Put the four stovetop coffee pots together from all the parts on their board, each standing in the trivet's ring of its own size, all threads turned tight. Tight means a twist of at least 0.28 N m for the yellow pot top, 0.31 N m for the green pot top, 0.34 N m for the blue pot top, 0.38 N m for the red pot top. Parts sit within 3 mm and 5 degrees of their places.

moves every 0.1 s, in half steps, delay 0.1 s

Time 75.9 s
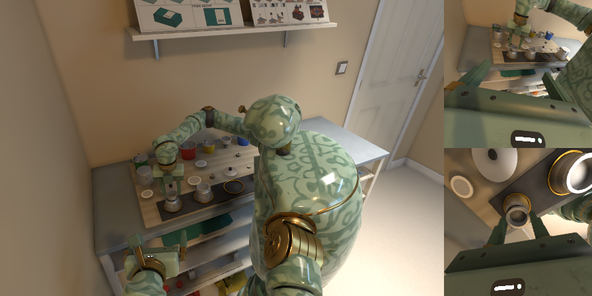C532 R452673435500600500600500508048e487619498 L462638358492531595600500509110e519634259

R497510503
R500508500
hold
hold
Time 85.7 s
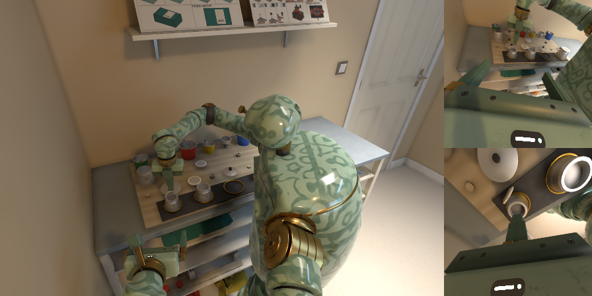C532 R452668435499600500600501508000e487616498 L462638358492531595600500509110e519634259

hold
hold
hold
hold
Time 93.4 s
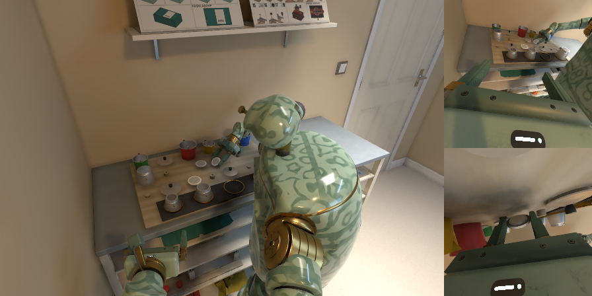C532 R493689509440557444568500427047e587623523 L462638358492531595600500509110e519634259

R500506500
hold
hold
hold
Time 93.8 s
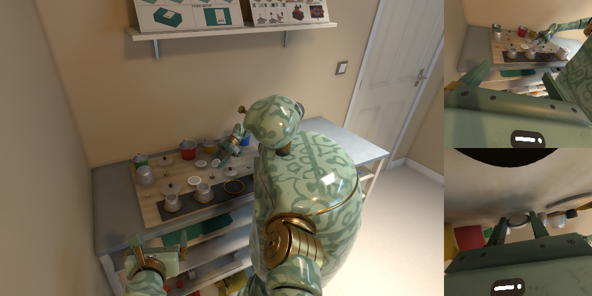C532 R493690509440557444568500427047e587623523 L462638358492531595600500509110e519634259

R500500500500498500519
hold
hold
R502498499
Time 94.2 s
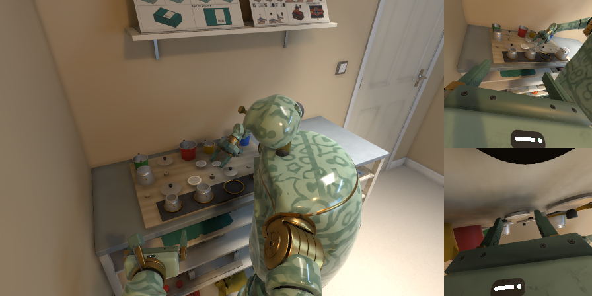C532 R493690509441557443569500428066e586623523 L462638358492531595600500509110e519634259

hold
hold
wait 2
R502482499503496497500
R504468499506488493500
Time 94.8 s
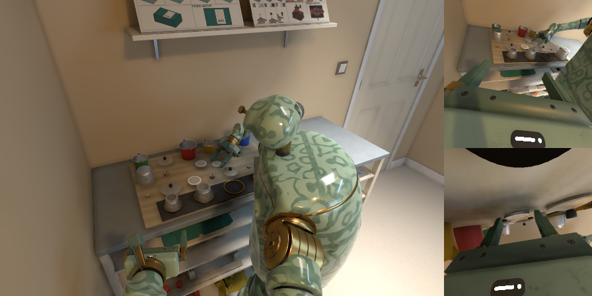C532 R493690509440557443569500428066e586623523 L462638358492531595600500509110e519634259

R505474496513472489500
R507488495520456484500
R507496497525450482500
R508498499527450486500
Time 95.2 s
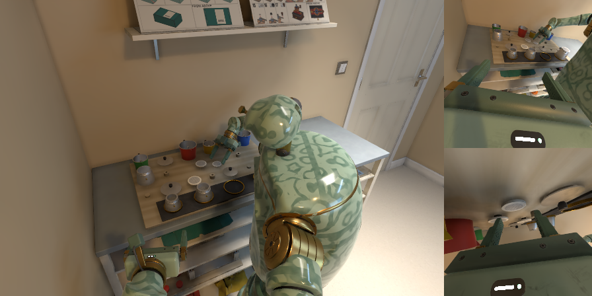C532 R494685509457567439582500443066e581618526 L462638358492531595600500509110e519634259

R508498499527450487500
R508498499530450489500
R507498502531450492500
R505498502531448497497
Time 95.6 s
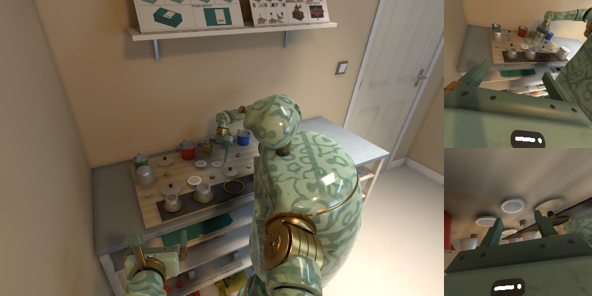C532 R496685509487582445597500477066e571617529 L462638358492531595600500509110e519634259

R503498503530448499500
R501498504530450501500
R500500504532450505500
R497502503531450508500
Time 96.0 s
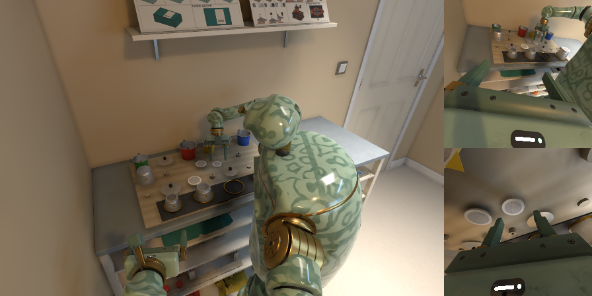C532 R497685509504592461599500511063e564617531 L462638358492531595600500509110e519634259

R495504504530452510500
R495508504528452513500
R495514504525450516500e507506502
R495518504522454517500
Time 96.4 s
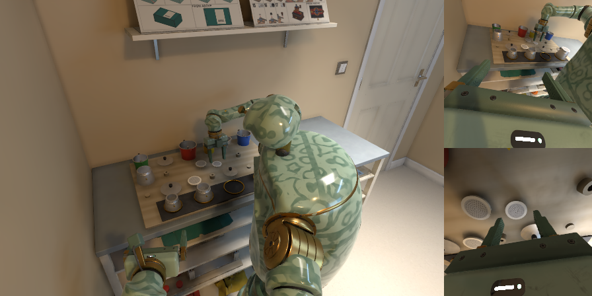C532 R496686510507599489586500551063e561617531 L462638358492531595600500509110e519634259

R499512503515472511500
hold
hold
R498508501
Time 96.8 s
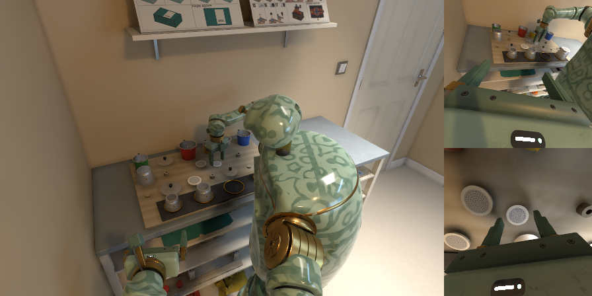C532 R495688511500600501573500569063e563618531 L462638358492531595600500509110e519634259

R498514501497500499500
R499514498
R499510498
R500506500
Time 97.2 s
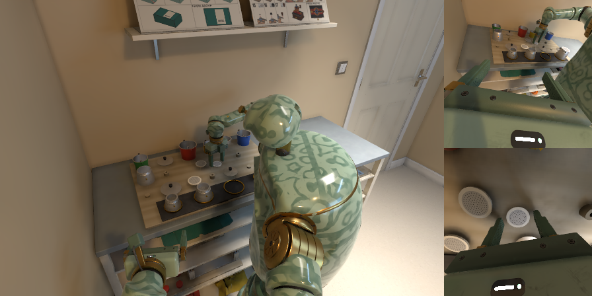C532 R495691511501600499573500569063e562618531 L462638358492531595600500509110e519634259

hold
hold
R500500500500502500460
R500500500500502500460
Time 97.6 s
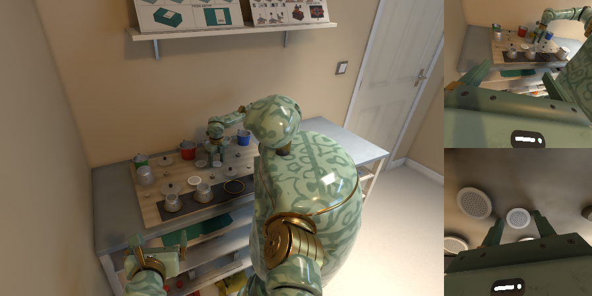C532 R494691511500600499573500569063e561619531 L462638358492531595600500509110e519634259

R502500499500500500460
R502500499500500500490
R500500500500500500490
R500500500500500500490
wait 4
R499476498
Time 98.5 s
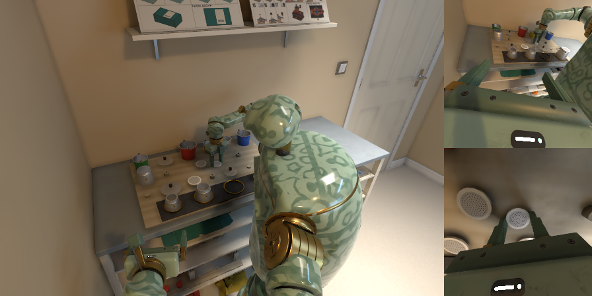C532 R494692511501600499573500568047e561619531 L462638358492531595600500509110e519634259

R495454491
R483440472
R473434451
R462440435
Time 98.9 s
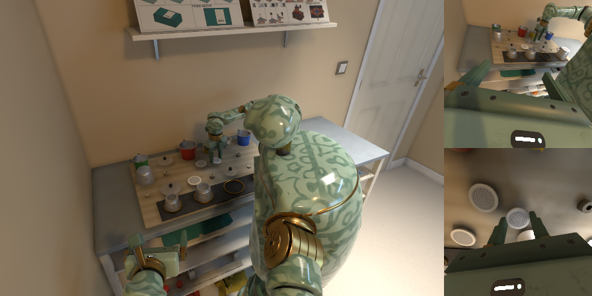C532 R493683508500600499573500568047e560618531 L462638358492531595600500509110e519634259

R456450425
R452458420
R452464418
R451472416
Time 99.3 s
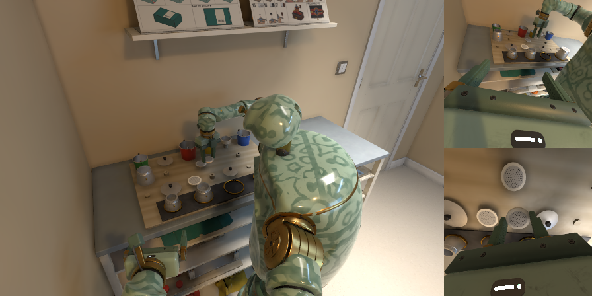C532 R484672493500600500573500568047e544622532 L462638358492531595600500509110e519634259

R450476414
R450478414e398504468
R449482412
R449486412
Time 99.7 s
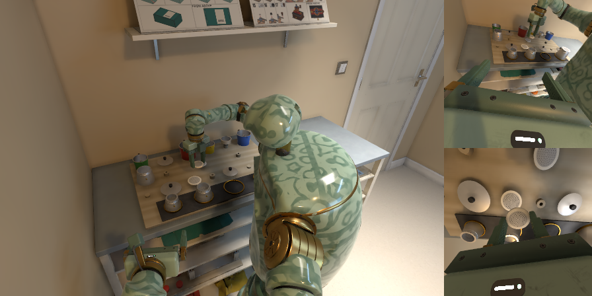C532 R473666474501600499573500568047e521625526 L462638358492531595600500509110e519634259

R450490414
R450494414
R449498412
R451504416
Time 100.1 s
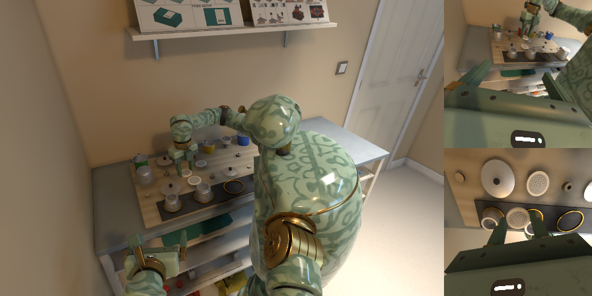C532 R462664455501600500574500568047e501625514 L461638358492531595600500509110e519634259

R453510422
R464516439
R475518458
R488512481e489516483
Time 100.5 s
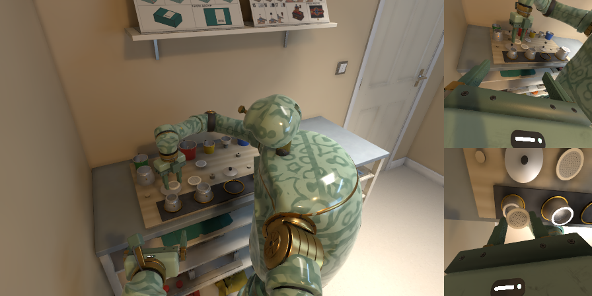C532 R453666438501600500573500568047e488626499 L461638358492531595600500509110e519634259

R496504495
hold
hold
R503516501503502501500
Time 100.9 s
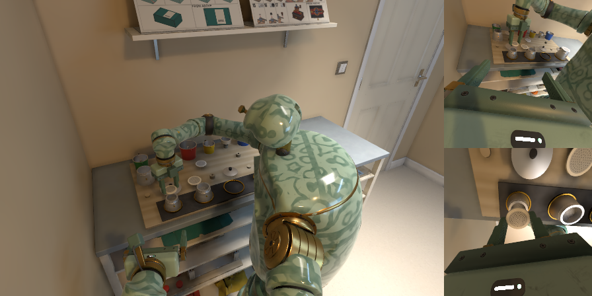C532 R451668435500600499573500568047e486628497 L462638358492531595600500509110e519634259

R501534502
R501538502
R501532502
R502524499
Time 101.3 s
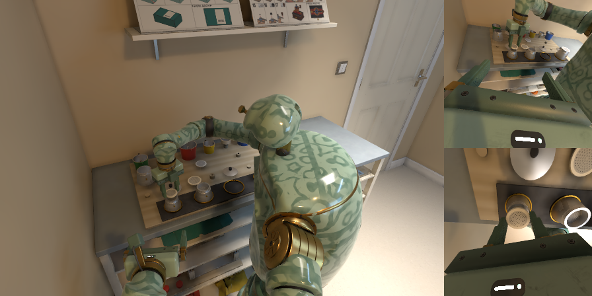C532 R451674435500600500574500567047e487631497 L461638358492531595600500509110e519634259

R502516499
R502508499
R500504500
hold
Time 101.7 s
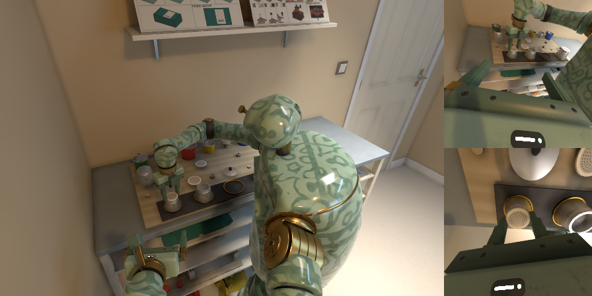C532 R451678435500600500574500567047e487633497 L461638358492531595600500509110e519634259

hold
R500500500500500500517
hold
hold
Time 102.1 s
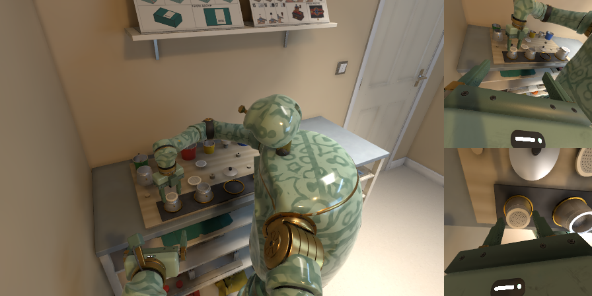C532 R451678435500600500574500567064e487633497 L462638358492531595600500509110e519634259

hold
R502496499
R502488499
R503478501
R501482502
